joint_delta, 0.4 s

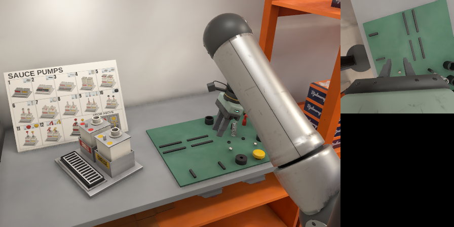R joints -15 49 -48 96 59 69 43, 576 -95 908, 6 33 -94, 98 -18 0, 33. Torso joints 519. Camera -176 382 1458, 81 -32 -48, -37 -93 -1

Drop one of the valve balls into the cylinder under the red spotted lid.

R607550541487561509434500
